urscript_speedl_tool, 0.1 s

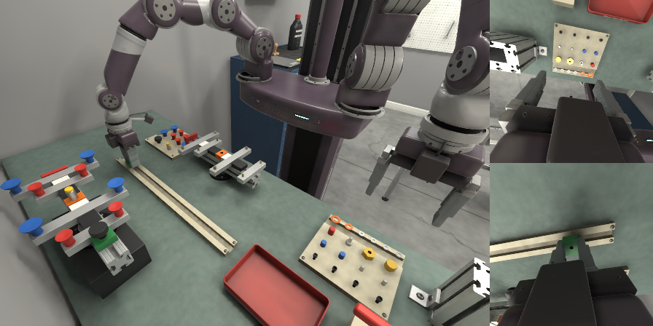R -371 464 601, 0 100 0, -75 0 66, 27. L 285 282 268, 0 100 -1, -75 1 66, 94. Base. Camera 501, 2 61 79, 100 -3 0

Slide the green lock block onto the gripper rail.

speedl(in_tool([-0.054, -0.102, -0.063, 0.00, 0.00, 0.00]), a=5) # right
rq_move(255) # right
speedl(in_tool([0.000, 0.000, 0.000, 0.00, 0.00, 0.00]), a=5) # left
rq_move(0) # left
set_base([0.000, 0.000, 0.00])
